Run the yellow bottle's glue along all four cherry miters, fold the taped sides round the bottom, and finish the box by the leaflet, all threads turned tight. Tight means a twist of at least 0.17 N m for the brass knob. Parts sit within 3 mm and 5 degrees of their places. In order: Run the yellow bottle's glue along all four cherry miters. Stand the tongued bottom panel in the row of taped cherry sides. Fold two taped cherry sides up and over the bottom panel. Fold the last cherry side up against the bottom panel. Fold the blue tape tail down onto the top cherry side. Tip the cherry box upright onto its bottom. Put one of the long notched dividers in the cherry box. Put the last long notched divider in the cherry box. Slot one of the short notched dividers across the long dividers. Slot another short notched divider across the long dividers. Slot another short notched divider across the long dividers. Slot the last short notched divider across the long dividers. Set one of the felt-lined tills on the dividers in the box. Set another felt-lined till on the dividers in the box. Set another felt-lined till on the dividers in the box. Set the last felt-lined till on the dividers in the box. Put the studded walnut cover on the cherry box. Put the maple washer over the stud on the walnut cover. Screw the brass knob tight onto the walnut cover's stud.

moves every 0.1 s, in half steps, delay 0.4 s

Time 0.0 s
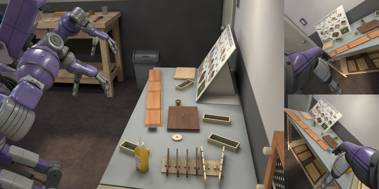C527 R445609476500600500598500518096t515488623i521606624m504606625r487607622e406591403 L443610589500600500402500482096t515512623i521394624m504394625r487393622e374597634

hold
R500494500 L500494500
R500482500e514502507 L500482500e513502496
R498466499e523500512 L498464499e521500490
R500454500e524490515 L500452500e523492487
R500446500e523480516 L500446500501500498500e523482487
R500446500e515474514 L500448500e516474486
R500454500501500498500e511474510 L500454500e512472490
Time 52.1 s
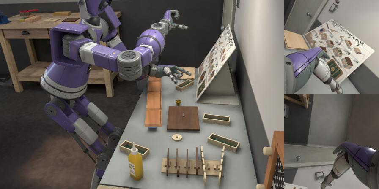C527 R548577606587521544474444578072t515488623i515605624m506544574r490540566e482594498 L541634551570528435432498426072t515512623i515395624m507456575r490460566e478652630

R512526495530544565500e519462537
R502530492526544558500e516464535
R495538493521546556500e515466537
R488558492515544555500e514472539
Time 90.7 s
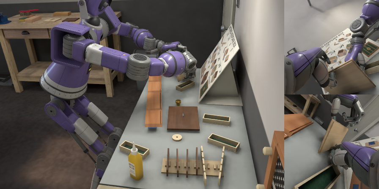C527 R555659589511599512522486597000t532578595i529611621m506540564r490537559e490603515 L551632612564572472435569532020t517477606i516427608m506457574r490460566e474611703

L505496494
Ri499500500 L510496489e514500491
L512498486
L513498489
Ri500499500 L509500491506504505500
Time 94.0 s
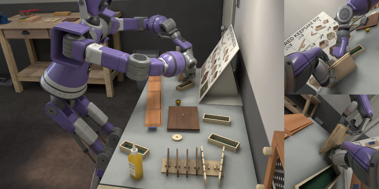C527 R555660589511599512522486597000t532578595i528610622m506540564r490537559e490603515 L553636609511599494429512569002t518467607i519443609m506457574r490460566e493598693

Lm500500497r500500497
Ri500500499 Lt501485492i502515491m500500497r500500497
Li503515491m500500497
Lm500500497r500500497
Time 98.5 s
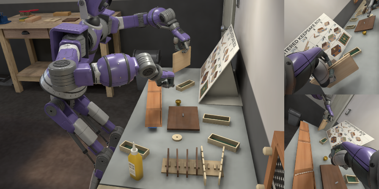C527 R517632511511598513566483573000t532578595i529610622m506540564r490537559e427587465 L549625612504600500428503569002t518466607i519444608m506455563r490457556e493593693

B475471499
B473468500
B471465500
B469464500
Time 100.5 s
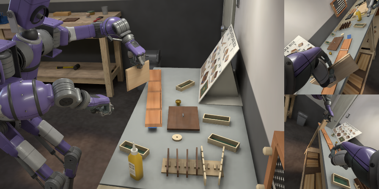C527 R454632462512598513566482573000t532578595i529610622m506540564r490537559e365587418 L487624564504600501428503570002t518466607i519444608m506455563r490457556e433593646

hold
hold
hold
hold
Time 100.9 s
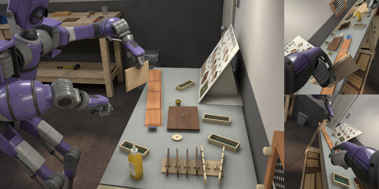C527 R454632462512598513566482573000t532578595i529610622m506540564r490537559e364587417 L486624564504600500428503570002t518466607i519444608m506455563r490457556e432593645

L517500484500486500500
L534500468499472497500
L541500460499466497500
L540500462499466497500
L540502462499466497500
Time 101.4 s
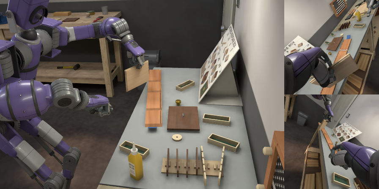C527 R454632462512598513566482573000t532578595i529610622m506540564r490537559e364587417 L487624563504600500428503569002t518466607i519444608m506455563r490457556e433593643

L541502460499466497500
L542500461499466497500
L542500461499466497500
L540502462501466498500
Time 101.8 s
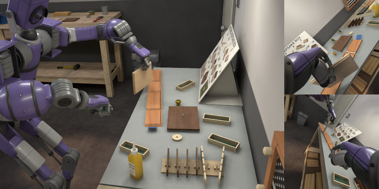C527 R454632462512598513566483573000t532578595i529610622m506540564r490537559e364587417 L495624556505600501413504550002t518466607i519444608m506455563r490457556e441594633

L540502462501466498500e528492433
L539506464500466496500
L537514467500470496500
L525528477499480497500
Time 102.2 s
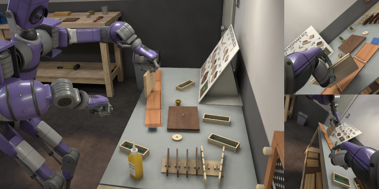C527 R454632462512598513566483573000t532578595i529610622m506540564r490537559e364587417 L503625549506600501405505530002t518466607i519444608m506455563r490457556e447595623

L514534487500490500500
L504524497500496500500
hold
hold
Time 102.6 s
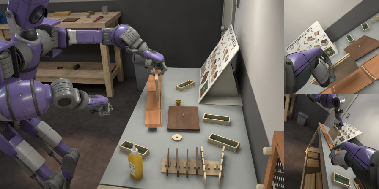C527 R454632462512598513566483573000t532578595i529610622m506540564r490537559e364587417 L511626541507600503400507506002t518466607i519444608m506455563r490457556e452594609

hold
L500500500500502500500
L502500501501506503500
L502502501503508504500
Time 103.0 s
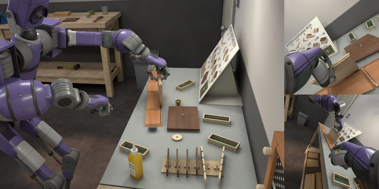C527 R454632462512598513566482573000t532578595i529610622m506540564r490537559e364587417 L513631540507600503400507501002t518466607i519444608m506455563r490457556e452597606

L502502501503506504500
L502502501501506503500
L502500501501506503500
L502502501
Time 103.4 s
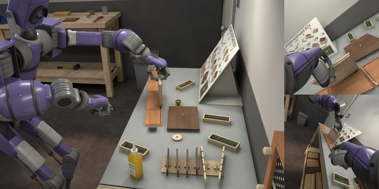C527 R454632462512598513566482573000t532578595i529610622m506540564r490537559e364587417 L513631540506600504400506504002t518466607i519444608m506455563r490457556e452597606

L500504500
L500506500
L500506500
L500506500
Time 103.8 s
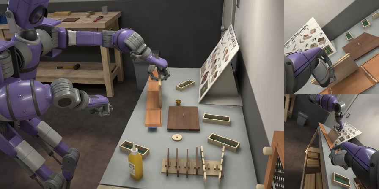C527 R454632462512598513566482573000t532578595i529610622m506540564r490537559e364587417 L514632540504600505400504508002t518466607i519444608m506455563r490457556e452597607

L500506500
L500504500
hold
hold
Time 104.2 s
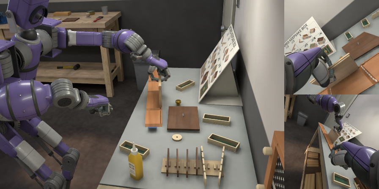C527 R454632462512598513566482573000t532578595i529610622m506540564r490537559e364587417 L514633540504600505400504508002t518466607i519444608m506455563r490457556e452597607

Lt501492496i501508495
Lt500499500i500501500
Lt500501500i500499500
Lt500502500i500498500
Lt500503500i500498499
Lt500504501i500497500
Lt500508501i499490500m500501504r500502504
Lt500506501i499491500m500500506r500503506
Lt500502499i499494499m500500506r500503507
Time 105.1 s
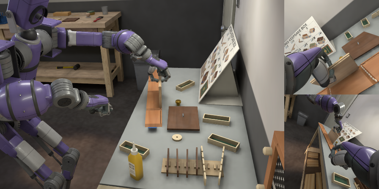C527 R454632462512598513566482573000t532578595i529610622m506540564r490537559e364587417 L514634540504600505400504508004t518467607i519442609m506455563r490457556e452597607

Li499498499m500500506r500501506
L500492500t499503499i499496500m500501505r500500504
L500476500t499507501i499493500m500501504r500500503
L498462499t499507500i499494500
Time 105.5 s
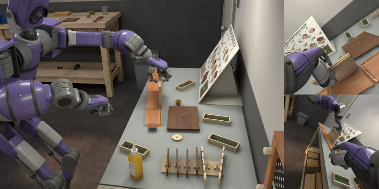C527 R454632462512598513566482573000t532578595i529610622m506540564r490537559e364587417 L514634540504600505400504508015t518475608i518434608m506456566r490459559e452597607

L500458500m500500501
L500466500t499501499e503478499
L500484500
hold
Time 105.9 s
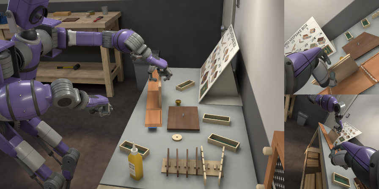C527 R454632462512598513566482573000t532578595i529610622m506540564r490537559e364587417 L514632540504600505400504508020t517477607i517429608m506456573r490460565e452597606

hold
hold
Lt501500501i500499502
Lt501504508i498492510
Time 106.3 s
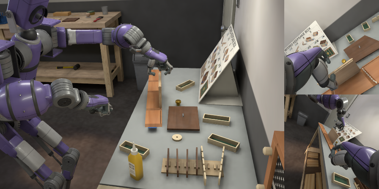C527 R454632462512598513566482573000t532578595i529610622m506540564r490537559e364587417 L514625540504600505400504508025t516481607i516426608m506456574r490460566e453593606

Lt502514515i498481516
Lt500525516i499475514
Lt499525509i501481507
Lt500517502i501490501
Lt498508499i500495499
Li500497499
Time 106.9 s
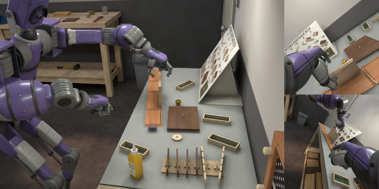C527 R454632462512598513566482573000t532578595i529610622m506540564r490537559e364587417 L514625540504600505400504508040t518489618i514412621m506456574r490460566e453593606

hold
L500500504t499495501i500501500
L500508540493500501500t500489501i500507502
L499516585486500502500t500492501i500511502
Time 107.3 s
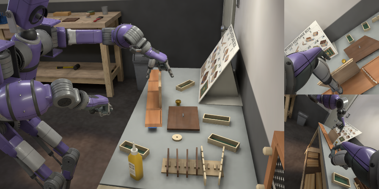C527 R454632462512598513566482573000t532578595i529610622m506540564r490537559e364587417 L514625540504600505400504508070t516511623i515396624m506456574r490460566e453593606

L500522614482500504500t500495500
L500522619480500503500t500496500i500505500e447514612
L499524616480500503500i500503500e442506605
L499522616480500503500t500494501i500505501
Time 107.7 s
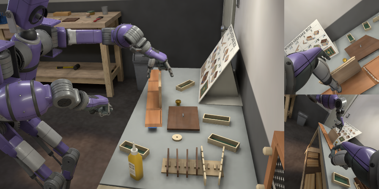C527 R454632462512598513566482573000t532578595i529610622m506540564r490537559e364587417 L513626545504600502400504508062t515504624i515399625m506456574r490460566e452594609

L498522618480500503500t500499500i500500499
L500522619480500503500t500495500i500504500
L499524616482500504500t500486500i500512500m500500498r500499498
L500524614482500504500t500501500i500499500m500500501r500500501
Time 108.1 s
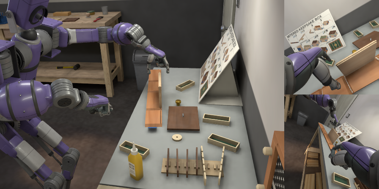C527 R454632462512598513566482573000t532578595i529610622m506540564r490537559e364587417 L513631569502599488400503508053t515499624i515407626m506456574r490460566e441597632

L500524614480498503500r500500501
L500524617480498503500
L499524616480500503500
L499524616480500503500
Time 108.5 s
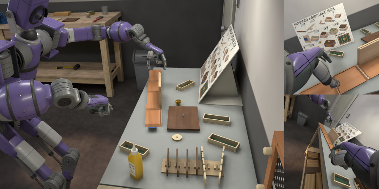C527 R454632462512598513566482573000t532578595i529610622m506540564r490537559e364587417 L512636593499597474400501508040t515490625i515415626m506456573r490460565e427597648

L500526614482500504500e485498508
L500530610482500504500t500503500i500497500
L498536578487500503500t500505500i500496500
L499544538493500501500
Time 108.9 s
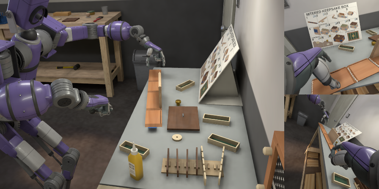C527 R454632462512598513566482573000t532578595i529610622m506540564r490537559e364587417 L511641620497591459400500507051t515498625i515408626m506456575r490460566e415596656

L500532513
hold
hold
hold
